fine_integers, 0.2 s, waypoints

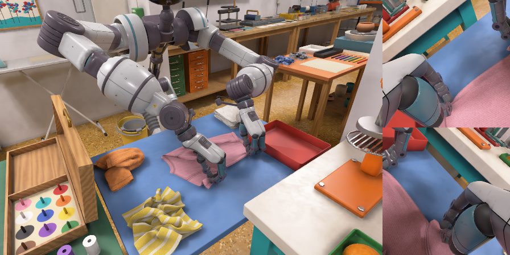R 836 -247 19, -1 1 -100, 91 42 0, 0, tips 22 55 148, 30 72 153, 7 69 151. L 810 -34 18, -1 0 -100, -99 11 1, 0, tips 22 -54 149, 29 -70 152, 6 -67 150. Base. Camera 1323 -623 585, -73 46 -51, 55 83 -5
83609,-24713,1926,-16802,-26415,-122,0,2198,5485,14825,2973,7164,15254,651,6943,15106,81047,-3388,1831,20940,-23303,-67,0,2230,-5362,14888,2925,-6952,15236,625,-6746,15047,0,0,0

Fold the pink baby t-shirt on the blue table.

83307,-24911,1522,-16785,-26400,-33,0,2501,7484,13921,2927,5262,14550,650,6346,14902,80726,-3352,1532,20929,-23300,-108,0,2526,-7398,13978,2914,-5218,14561,635,-6329,14936,-4,-15,-1
